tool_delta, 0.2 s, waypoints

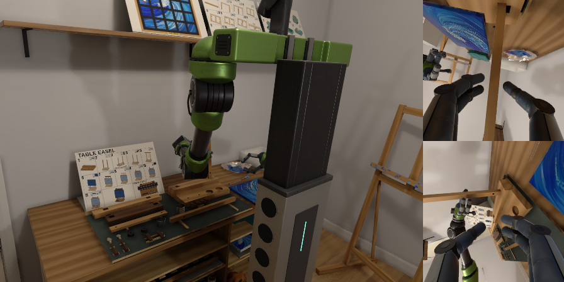R 220 581 1474, -90 39 19, 37 92 -15, 26, tips 0 -22 145, 12 21 146, -12 21 146. L 11 558 1565, 80 39 46, -55 16 82, 32, tips 0 25 145, 12 -24 147, -12 -24 147. Base. Camera 773, 2 29 96, 100 -6 0

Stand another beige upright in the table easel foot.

R500500500500500500501t500500500i500500500m500500500 L505497468500503500499t500500500i500500500m500500500
